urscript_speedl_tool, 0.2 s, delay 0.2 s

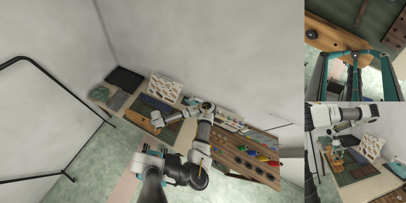R 27 1058 302, 0 100 0, 84 0 -54, 34, tips 0 -23 199, 20 12 200, -20 12 200. Base. Camera 1992, 0 87 49, 100 0 0

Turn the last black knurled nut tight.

speedl(in_tool([-0.001, 0.001, 0.003, -0.02, 0.01, 0.14]), a=5)
rq_move(224)
set_thumb([0.000, 0.025, 0.000])
set_index([-0.011, -0.008, 0.000])
set_middle([0.010, -0.007, 0.000])
set_base([0.000, 0.000, 0.00])
